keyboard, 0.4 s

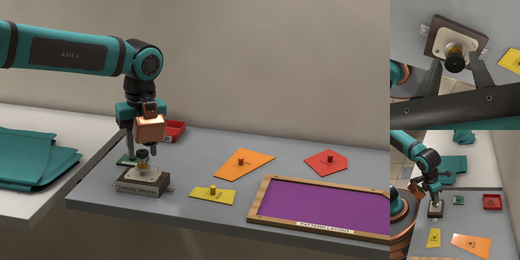R -121 661 1378, 0 100 0, 95 0 31, 42. Camera 758, 0 40 92, 100 0 0

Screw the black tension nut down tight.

> a1 r27 s1 q3 l1
